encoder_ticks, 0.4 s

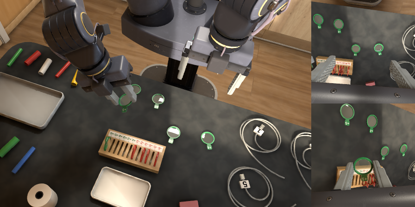R joints 9 41 31 86 -16 64 9, 494 -66 120, -12 39 -91, -25 88 41, 37. L joints -26 20 -4 96 -16 70 31, 434 109 203, 3 -5 -100, -4 100 -5, 105. Torso joints 470. Camera 815 85 659, -52 -11 -84, -32 94 7
2149,2509,2396,3026,1863,2780,2153,37,1752,2272,2003,3138,1861,2846,2396,105,470

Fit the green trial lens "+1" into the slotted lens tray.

2363,2607,2604,2948,1901,2873,1584,29,1686,2343,2028,3116,1925,2629,2594,43,469
